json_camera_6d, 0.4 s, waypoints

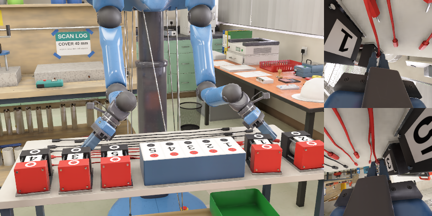R -269 147 1240, -64 76 -11, 41 21 -89, 13. L 416 108 1341, 67 74 -9, 36 -21 91, 13. Base. Camera 1399, -1 -96 -29
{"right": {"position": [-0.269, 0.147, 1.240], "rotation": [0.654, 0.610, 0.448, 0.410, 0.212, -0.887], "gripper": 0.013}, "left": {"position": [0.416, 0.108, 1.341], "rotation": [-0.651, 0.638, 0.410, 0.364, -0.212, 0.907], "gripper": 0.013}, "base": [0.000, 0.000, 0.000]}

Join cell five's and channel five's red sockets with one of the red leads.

{"right": {"position": [-0.246, 0.068, 1.206], "rotation": [0.895, 0.412, 0.173, 0.156, 0.073, -0.985], "gripper": 0.000}, "left": {"position": [0.331, 0.036, 1.292], "rotation": [-0.878, 0.473, 0.073, 0.063, -0.038, 0.997], "gripper": 0.000}, "base": [0.000, 0.000, 0.000]}
